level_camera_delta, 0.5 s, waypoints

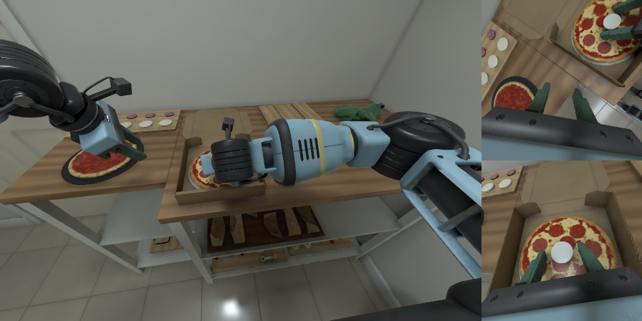R -60 338 355, -21 68 70, 96 1 28, 61. L -259 251 314, 12 89 45, 50 33 -80, 44. Base. Camera 378, 0 68 73, 100 0 0

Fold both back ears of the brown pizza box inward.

R512452512490504497484 L542514592495427477500 B500500500
